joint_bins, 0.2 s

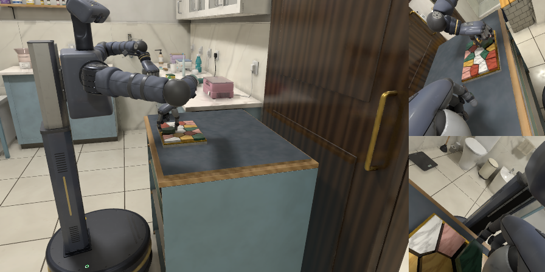R joints 85 51 -93 114 120 -99 -110, 339 -205 902, -1 0 -100, -100 8 1, 35, tips 15 11 124, 14 78 125, 6 45 63, -10 42 56, -22 42 51. L joints 115 71 -101 132 116 -59 -19, 360 166 1024, 0 0 -100, -22 97 0, 40, tips 15 -9 125, 15 -85 126, 7 -44 74, -10 -41 66, -21 -39 60. Torso joints 640. Base. Camera -26 -1372 1334, 40 84 -36, 91 -42 1

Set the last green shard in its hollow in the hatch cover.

128 128 128 129 128 128 128 53 128 128 128 128 128 128 128 128 128 128 128 128 128 128 128 128 129 128 128 128 128 127 106 128 128 128 128 128 128 128 128 128 128 128 128 128 128 128 128 128 128 128
